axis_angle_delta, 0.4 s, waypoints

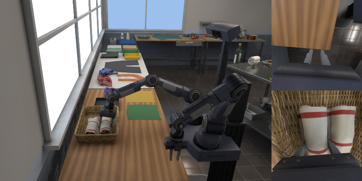R 707 -131 36, 18 0 -98, 98 -1 18, 69. L 324 359 123, 0 0 -100, -100 0 0, 26. Base. Camera 613 1289 905, -8 -92 -39, -100 7 2

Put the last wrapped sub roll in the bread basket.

right position: -0.1 0.1 0.0; rotation: -0.18 0.98 0.00 0.8; gripper: 6.6
left position: 0.0 0.0 0.0
